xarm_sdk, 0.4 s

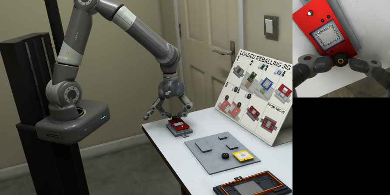R 437 243 46, 0 0 -100, -97 -22 0, 25, tips 0 -25 158, 30 121 161, 0 23 160, -30 119 162. Base. Camera 1036 -916 644, -50 79 -35, 86 49 -13
arm.set_servo_cartesian([437.1, 242.9, 45.7, -180.0, 0.2, -77.1])
arm.set_gripper_position(139)
arm.move_thumb(0.0, -25.5, 157.9)
arm.move_index(30.3, 120.7, 160.6)
arm.move_middle(0.0, 22.6, 160.3)
arm.move_ring(-30.3, 119.2, 161.8)
base.move(0.0, 0.0, 0.0)

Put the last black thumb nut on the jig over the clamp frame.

arm.set_servo_cartesian([437.6, 242.7, 53.6, -180.0, 0.2, -76.6])
arm.set_gripper_position(141)
arm.move_thumb(0.0, -26.0, 158.0)
arm.move_index(30.3, 125.4, 156.5)
arm.move_ring(-30.3, 123.8, 157.5)
